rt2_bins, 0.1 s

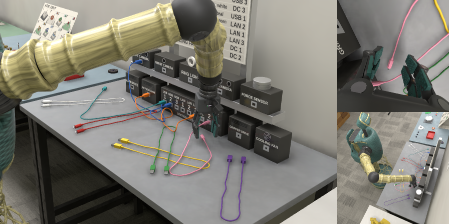R 769 -343 48, 5 7 -100, -81 58 0, 56. Camera -379 -1265 751, 66 64 -39, 70 -71 1

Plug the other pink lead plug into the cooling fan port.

0 128 128 126 128 128 128 127
